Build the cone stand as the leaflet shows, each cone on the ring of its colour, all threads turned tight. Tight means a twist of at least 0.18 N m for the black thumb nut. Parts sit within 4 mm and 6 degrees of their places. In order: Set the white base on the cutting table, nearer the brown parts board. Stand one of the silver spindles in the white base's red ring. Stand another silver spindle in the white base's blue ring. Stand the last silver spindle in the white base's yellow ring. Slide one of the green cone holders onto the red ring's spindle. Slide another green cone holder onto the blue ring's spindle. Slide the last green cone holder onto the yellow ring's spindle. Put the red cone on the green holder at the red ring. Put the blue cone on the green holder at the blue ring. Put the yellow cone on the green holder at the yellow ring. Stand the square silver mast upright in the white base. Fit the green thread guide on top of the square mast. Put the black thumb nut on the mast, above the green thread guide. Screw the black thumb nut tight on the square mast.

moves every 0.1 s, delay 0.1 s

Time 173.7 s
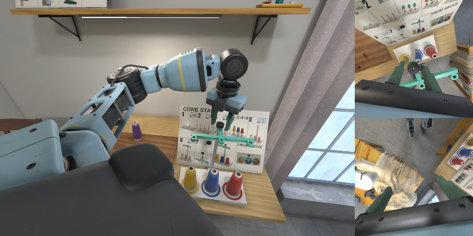C535 R592539253500600501439500579110e608520186 L535583360501600501576500435044e460545361 E553534

L499467498
L494457493e500478497
L487460487e492471496
L482467482e485472496
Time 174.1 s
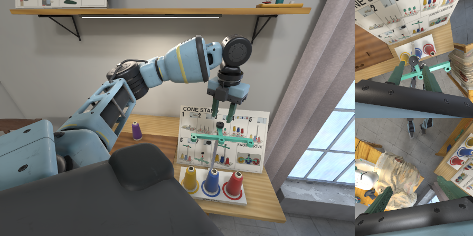C535 R592539253500600500439500579110e608520186 L535572359501600501576500435044e461541360 E553534

L481481481e485482497
L488490488e491494499
Le497499500
L500501500500500501500
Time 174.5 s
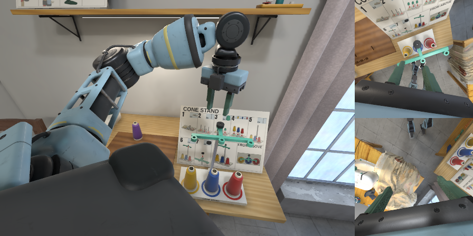C535 R592539253500600501439500579110e608520186 L528562352502600502576500435044e455533359 E553534

hold
L500499500
hold
hold
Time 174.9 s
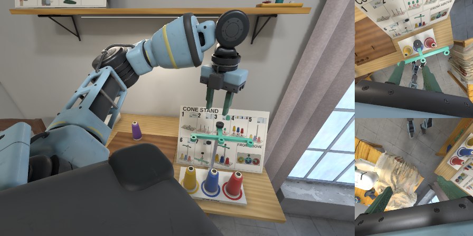C535 R592539253500600501439500579110e608519186 L527561352501600502576500435044e455532359 E553534

hold
hold
hold
hold
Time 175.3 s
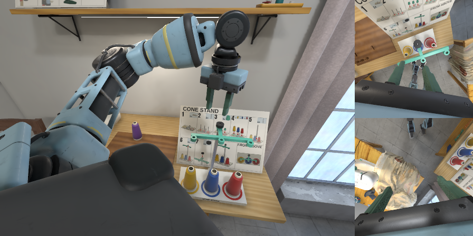C535 R592539253500600501439500579110e608519186 L528562352501600502576500435044e455532359 E553534

hold
hold
hold
hold
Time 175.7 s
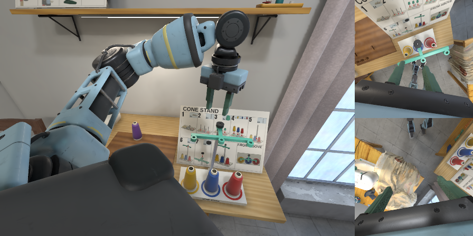C535 R592539253500600501439500579110e608519186 L528562352501600502576500435044e455532359 E553534

done
